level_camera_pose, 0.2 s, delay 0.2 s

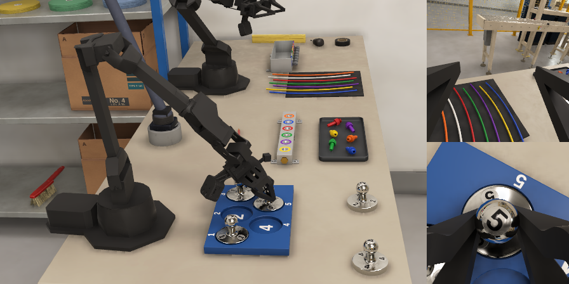R 68 736 1260, 46 87 18, 40 -2 -92, 25. L 179 519 2138, 80 14 -58, -57 -9 -82, 66. Camera 777, -3 42 91, 100 8 0
R517684565546587518540498408025 L545630784580514442443491418066

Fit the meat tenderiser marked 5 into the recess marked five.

R517684565546587518540498408042 L545630784580514442443490418066
